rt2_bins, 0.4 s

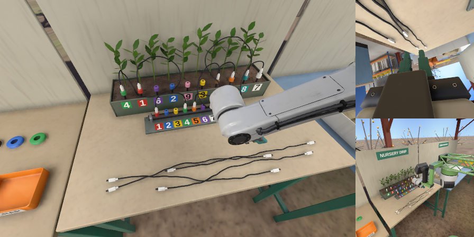R 729 -148 113, -10 -69 -72, 94 -29 15, 19. Base. Head -12 50. Camera 518 179 535, 63 -13 -77, -21 -98 0

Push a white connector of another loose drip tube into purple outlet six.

0 116 135 94 103 160 153 203 128 128 128 128 128
